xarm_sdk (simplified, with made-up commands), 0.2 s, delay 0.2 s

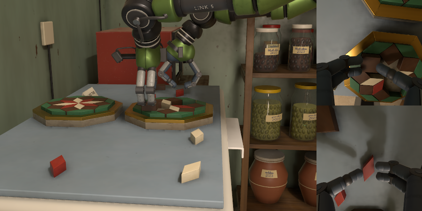R 479 -269 34, 0 -1 -100, -99 -11 0, 23, tips 0 -20 129, 12 19 131, -12 19 131. L 525 41 56, 0 0 -100, 1 -100 0, 24, tips 0 21 129, 12 -20 131, -12 -20 130. Base. Camera 373 928 273, 14 -96 -24, -99 -14 -2
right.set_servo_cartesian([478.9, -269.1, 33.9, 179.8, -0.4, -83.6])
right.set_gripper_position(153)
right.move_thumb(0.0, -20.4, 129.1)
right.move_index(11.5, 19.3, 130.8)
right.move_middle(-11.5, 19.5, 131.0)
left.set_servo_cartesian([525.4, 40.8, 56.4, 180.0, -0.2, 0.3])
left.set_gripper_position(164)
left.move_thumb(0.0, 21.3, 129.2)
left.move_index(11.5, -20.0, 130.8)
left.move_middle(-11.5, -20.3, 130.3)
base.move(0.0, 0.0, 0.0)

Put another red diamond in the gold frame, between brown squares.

right.set_servo_cartesian([478.6, -269.6, 25.2, 180.3, -0.3, -83.6])
right.set_gripper_position(154)
right.move_thumb(0.0, -20.5, 129.0)
right.move_index(11.5, 19.2, 130.1)
right.move_middle(-11.5, 19.3, 130.3)
left.set_servo_cartesian([526.7, 42.6, 45.7, 180.0, -0.3, 0.3])
left.set_gripper_position(66)
left.move_thumb(0.0, 15.7, 126.9)
left.move_index(11.5, -15.0, 128.8)
left.move_middle(-11.5, -17.3, 129.3)
base.move(0.2, 0.0, 0.0)
